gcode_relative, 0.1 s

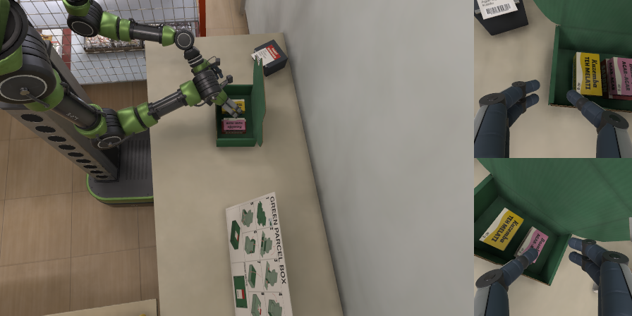R 552 -51 990, 58 -13 -80, 48 -74 47, 44, tips 0 -31 145, 12 30 147, -12 31 147. L 507 120 907, 58 0 -82, 0 -100 0, 39, tips 0 29 145, 12 -27 146, -12 -28 147. Base. Camera 446 -613 2103, 10 31 -95, 100 -5 8

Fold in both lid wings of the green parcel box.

T1 G91 G1 X-0.7 Y-0.2 Z8.8 A-2.3 B-1.3 C3.1 S46.2
T2 G91 G1 X0.0 Y0.0 Z0.0 A0.0 B0.0 C0.0 S39.6
